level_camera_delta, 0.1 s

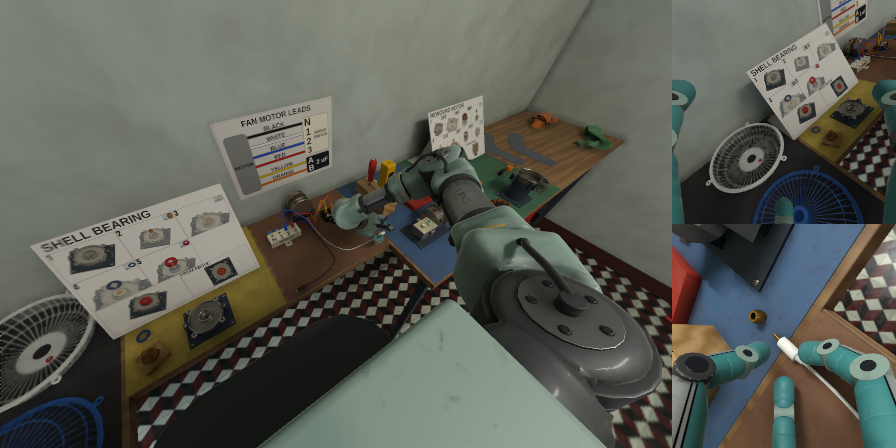R 163 638 549, 56 74 36, -62 67 -41, 27, tips 0 -21 147, 19 11 147, -19 11 147. L -568 300 -137, 2 25 97, 98 -21 3, 142, tips 0 82 147, 71 -41 147, -71 -41 147. Base. Head -33 48. Camera 675, 0 74 67, 100 0 0

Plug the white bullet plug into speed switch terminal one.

R506504505500500500499t500499500i500500500m500501500 L500500500 B500500500 E501500
